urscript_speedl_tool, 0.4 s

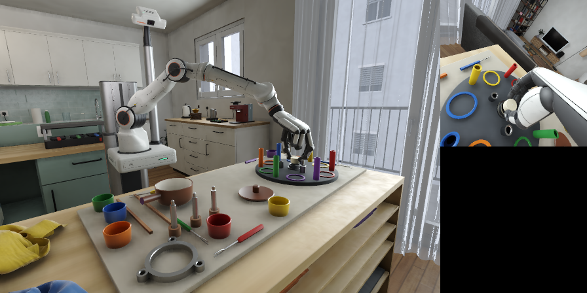R 310 235 906, 0 100 0, 78 0 -63, 30, tips 22 40 177, 34 90 178, 9 92 177, -14 61 80, -31 60 72. Base. Camera 315, -1 20 98, 100 3 0

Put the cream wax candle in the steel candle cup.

speedl(in_tool([-0.004, -0.003, 0.013, 0.00, 0.00, 0.00]), a=5)
rq_move(227)
set_thumb([0.000, 0.000, 0.000])
set_index([0.000, 0.000, 0.000])
set_middle([0.000, 0.000, 0.000])
set_ring([0.000, 0.000, 0.000])
set_little([0.000, 0.000, 0.000])
set_base([0.000, 0.000, 0.000])
